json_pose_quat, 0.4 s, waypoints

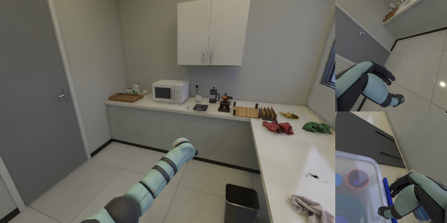R 349 -610 844, -6 7 -100, 66 -74 -9, 33, tips 12 15 105, 18 61 105, 3 59 106. L 647 259 957, 2 1 -100, -46 -89 -2, 34, tips 13 -16 105, 18 -63 106, 3 -62 105. Base. Camera 111 35 1482, 86 36 -37, 38 -92 -2
{"right": {"position": [0.349, -0.610, 0.844], "rotation": [0.045, -0.934, -0.355, 0.015], "gripper": 0.033, "thumb": [0.012, 0.015, 0.105], "index": [0.018, 0.061, 0.105], "middle": [0.003, 0.059, 0.106]}, "left": {"position": [0.647, 0.259, 0.957], "rotation": [0.006, -0.972, 0.235, -0.009], "gripper": 0.034, "thumb": [0.013, -0.016, 0.105], "index": [0.018, -0.063, 0.106], "middle": [0.003, -0.062, 0.105]}, "base": [0.000, 0.000, 0.000]}

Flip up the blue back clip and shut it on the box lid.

{"right": {"position": [0.348, -0.611, 0.842], "rotation": [0.043, -0.934, -0.355, 0.015], "gripper": 0.011, "thumb": [0.014, 0.031, 0.102], "index": [0.018, 0.050, 0.103], "middle": [0.004, 0.051, 0.104]}}
